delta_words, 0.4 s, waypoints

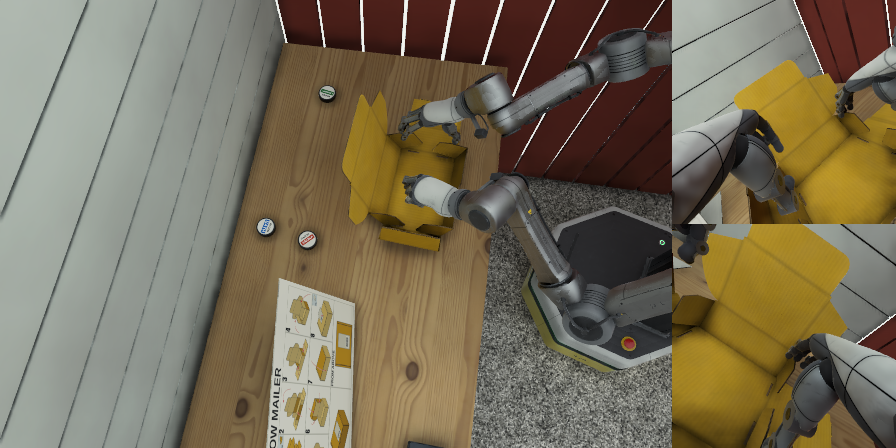R 156 1296 686, -6 100 -7, -98 -4 20, 104, tips 8 -14 130, 25 119 130, 6 125 128, -12 119 129. L 118 1219 495, -16 97 20, 86 24 -46, 24, tips 15 -23 122, 17 -79 124, 7 -47 80, -11 -44 71. Base. Camera 1388, -7 94 33, 100 7 0

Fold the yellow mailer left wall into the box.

R right 3 down 7 ccw 1 tipright 1t499501500i500500500m500496501r500500500 L right 0 open 1t500500500i500500500m500500500r500500500 B500500500
